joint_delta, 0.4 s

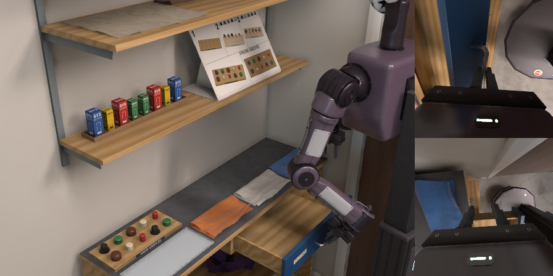R joints -10 11 -17 104 12 -92 84, 391 -205 906, 3 -12 -99, -98 -21 0, 43. L joints 10 18 -127 73 63 -63 -7, 132 92 738, 52 10 -85, -83 -18 -53, 10. Torso joints 916. Base. Camera -798 1399 1966, 71 -54 -45, -62 -79 -1

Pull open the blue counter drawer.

R500500500501500500500500 L474496515490524511464490 B500500500
